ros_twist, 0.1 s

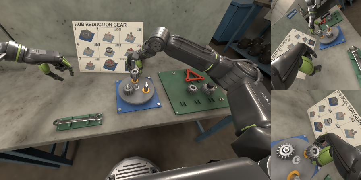R 537 -78 110, -1 0 -100, 79 61 0, 43, tips 15 17 124, 24 74 125, 6 77 125, -10 43 56, -22 42 51. L 481 225 172, 6 -16 -98, -35 92 -17, 17, tips 15 -24 124, 15 -69 125, 6 -44 75, -10 -40 66, -22 -39 60. Base. Head -9 50. Camera 99 -11 488, 63 -10 -77, -16 -99 0

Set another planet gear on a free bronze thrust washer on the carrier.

right_twist: {linear: {x: 0.000, y: 0.001, z: -0.072}, angular: {x: 0.00, y: 0.00, z: 0.00}}
right_gripper: {position: 0.028}
right_thumb: {thumb_x: 0.000, thumb_y: 0.000, thumb_z: 0.000}
right_index: {index_x: 0.000, index_y: 0.000, index_z: 0.000}
right_middle: {middle_x: 0.000, middle_y: 0.000, middle_z: 0.000}
right_ring: {ring_x: 0.000, ring_y: 0.000, ring_z: 0.000}
right_little: {little_x: 0.000, little_y: 0.000, little_z: 0.000}
left_twist: {linear: {x: 0.000, y: 0.000, z: 0.000}, angular: {x: 0.00, y: 0.00, z: 0.00}}
left_gripper: {position: 0.017}
left_thumb: {thumb_x: 0.000, thumb_y: 0.000, thumb_z: 0.000}
left_index: {index_x: 0.000, index_y: 0.000, index_z: 0.000}
left_middle: {middle_x: 0.000, middle_y: 0.000, middle_z: 0.000}
left_ring: {ring_x: 0.000, ring_y: 0.000, ring_z: 0.000}
left_little: {little_x: 0.000, little_y: 0.000, little_z: 0.000}
cmd_vel: {linear: {x: 0.000, y: 0.000}, angular: {z: 0.00}}
head: {pan: 0.00, tilt: 0.00}
